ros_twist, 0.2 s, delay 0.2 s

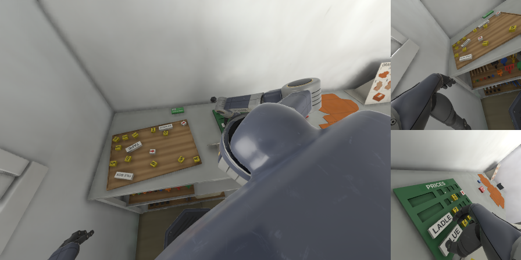R 298 -608 73, -3 0 -100, -23 -97 0, 47, tips 15 16 124, 23 77 125, 6 78 125, -10 41 66, -21 39 59. L 279 210 153, 0 0 -100, -94 33 0, 96, tips 15 12 123, 21 -106 124, 4 -106 125, -13 -107 122, -28 -104 102. Base. Head -47 52. Camera 82 -56 704, 42 -45 -79, -73 -69 0

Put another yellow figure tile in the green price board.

right_twist: {linear: {x: 0.079, y: 0.248, z: 0.009}, angular: {x: -0.01, y: 0.05, z: 1.02}}
right_gripper: {position: 0.047}
right_thumb: {thumb_x: 0.000, thumb_y: 0.000, thumb_z: 0.000}
right_index: {index_x: 0.000, index_y: 0.000, index_z: 0.000}
right_middle: {middle_x: 0.000, middle_y: 0.000, middle_z: 0.000}
right_ring: {ring_x: 0.000, ring_y: 0.000, ring_z: 0.000}
right_little: {little_x: 0.000, little_y: 0.000, little_z: 0.000}
left_twist: {linear: {x: 0.000, y: 0.000, z: 0.000}, angular: {x: 0.00, y: 0.00, z: 0.00}}
left_gripper: {position: 0.096}
left_thumb: {thumb_x: 0.000, thumb_y: 0.000, thumb_z: 0.000}
left_index: {index_x: 0.000, index_y: 0.000, index_z: 0.000}
left_middle: {middle_x: 0.000, middle_y: 0.000, middle_z: 0.000}
left_ring: {ring_x: 0.000, ring_y: 0.000, ring_z: 0.000}
left_little: {little_x: 0.000, little_y: 0.000, little_z: 0.000}
cmd_vel: {linear: {x: 0.000, y: 0.000}, angular: {z: 0.00}}
head: {pan: 0.00, tilt: 0.00}
